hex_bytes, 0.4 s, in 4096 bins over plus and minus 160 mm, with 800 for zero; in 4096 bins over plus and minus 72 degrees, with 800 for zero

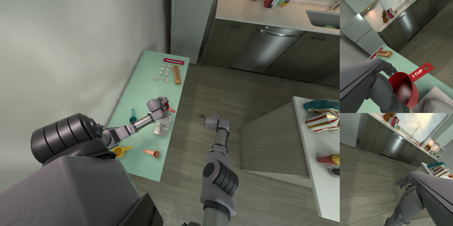R 316 822 282, 0 100 0, 81 0 59, 96, tips 15 -12 123, 26 105 124, 5 106 125, -16 106 122, -40 102 103. L -50 844 429, -1 100 0, -43 0 -90, 82, tips 15 1 124, 25 -95 125, 5 -96 125, -12 -43 56, -28 -40 51. Base. Camera 956, 0 92 40, 100 0 0

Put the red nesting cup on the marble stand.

80080080080080080000080080080080080080080080080080080080080080080089991379D8038059D34C0800800800800800800800800800800800800800800800800800800
